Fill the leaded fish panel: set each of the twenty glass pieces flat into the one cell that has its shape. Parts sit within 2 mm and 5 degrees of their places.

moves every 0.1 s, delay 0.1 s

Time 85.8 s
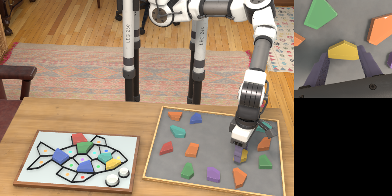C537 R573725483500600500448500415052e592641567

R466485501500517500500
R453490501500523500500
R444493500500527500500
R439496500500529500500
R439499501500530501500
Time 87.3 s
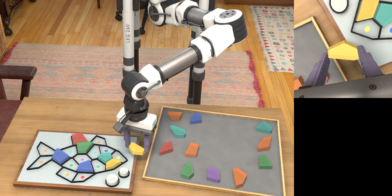C537 R487722483500600500410500543052e558645532

R477504500500511500500
R488503500500505500500
R496501500500502500500
hold
hold
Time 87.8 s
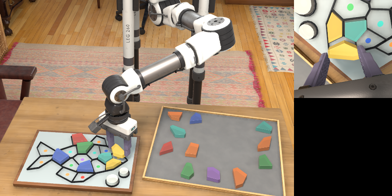C537 R478723483499600500417499556052e553647529

R500503500
R500506500499500500500
R501508500
R501508500
R500507499
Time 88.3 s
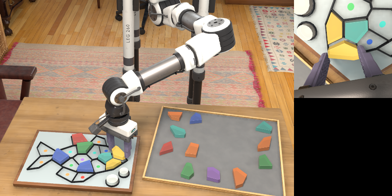C537 R478726483499600499417500556052e554648529

R500506499
R500505500
hold
hold
R500501501501500500510
R500501501501500500505
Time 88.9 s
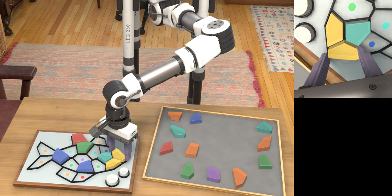C537 R478728483499600499417500556052e553649528

hold
hold
hold
hold
hold
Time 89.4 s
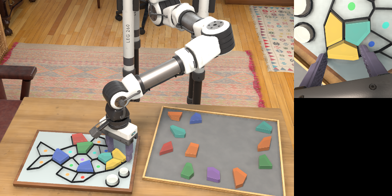C537 R478729483499600500417500556062e553649528

hold
R500499499
R500494499
R500488500
R504483501
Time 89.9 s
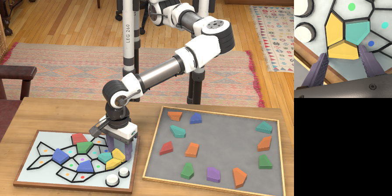C537 R478726483499600500417500556057e553648529

R509482503500500500497
R522487506500501500497
R535495510500502500497
R549498513500502500500
R557497516500502500500
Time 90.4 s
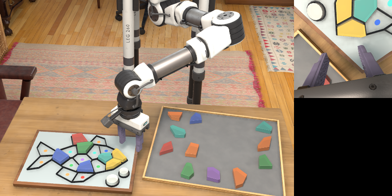C537 R493721487499600499418500558054e566644537

R561497517501502500500e546499537
R562499518501502500500
R562500518501503500500
R562500518
R562500518501502499500
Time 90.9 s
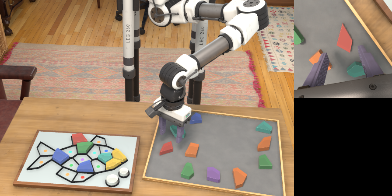C537 R525720497499600500421500561054e588643559

R563500517501503499500
R563500517500503500500
R562500518500502500500
R562501518501502500500
R562502517501502499500
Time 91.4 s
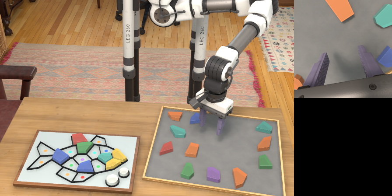C537 R558720506499600500424500565054e600642584

R562504518501503499500
R562505518
R560506517500502500500
R557506516500502500500
R548506514500502499500
